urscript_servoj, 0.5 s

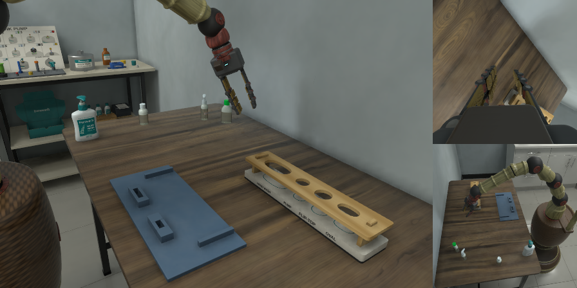R joints -3 31 12 76 -21 42 -26, 814 -23 163, 36 -22 -91, 60 -69 40, 42. Torso joints 84. Base. Camera 201 -801 465, 49 76 -41, 84 -53 2
servoj([-0.0536, 0.5422, 0.2026, 1.3321, -0.3660, 0.7286, -0.4532])
rq_move(174)
set_torso([0.084])
set_base([0.000, 0.000, 0.0000])

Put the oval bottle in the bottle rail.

servoj([-0.1819, 0.5782, 0.2031, 1.2578, -0.2528, 0.6884, -0.1153])
set_base([0.000, 0.000, -0.0001])
